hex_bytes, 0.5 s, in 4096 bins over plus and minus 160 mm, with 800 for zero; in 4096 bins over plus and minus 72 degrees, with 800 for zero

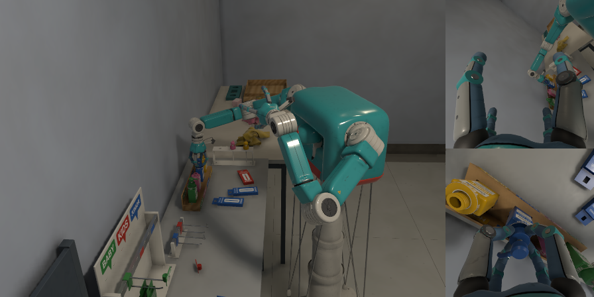R -176 1009 1954, -1 100 0, -29 -1 -96, 26, tips 0 -20 122, 20 0 122, 0 19 122, -20 0 122. L 109 537 1459, -27 7 96, 94 22 25, 126, tips 0 73 123, 73 0 123, 0 -73 123, -73 0 123. Base. Camera 1956, -2 43 90, 100 5 0

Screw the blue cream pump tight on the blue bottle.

8087F980880B806DD2E8B800800800800800800800800800800800800800800800800800800000800800800800800800800800800800800800800800800
